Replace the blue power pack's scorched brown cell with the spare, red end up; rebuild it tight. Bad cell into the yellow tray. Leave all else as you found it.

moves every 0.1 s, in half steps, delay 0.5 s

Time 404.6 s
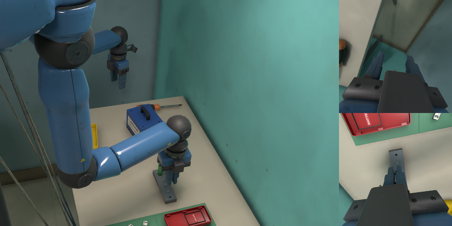C539 R524754470499600501405500468008e459693426 L468758610500600500441500580055e421680548

R500500500
hold
R500504500
R500510500
R500512500
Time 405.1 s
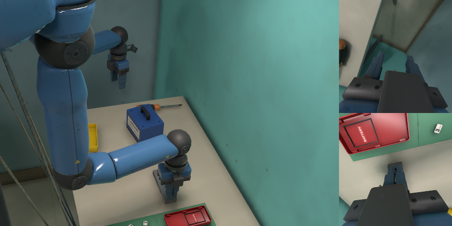C539 R524761465500600500404500471008e456693424 L468758610500600500441500580055e421680548

R500510500
R500506500
R500506500
hold
hold
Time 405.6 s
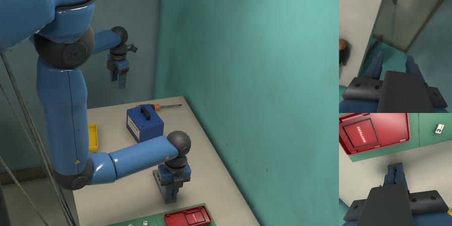C539 R524762465500600500404500471008e456693424 L468758610500600500441500580055e421680548

hold
R500504500
R498508499500500500510
hold
hold
hold
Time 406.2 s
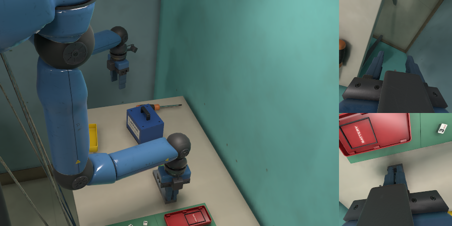C539 R524764465500600500404500471008e457693424 L468758610500600500441500580055e421680548

hold
hold
R500496500500498500522
R502474501500496500500
R501452504500492500500
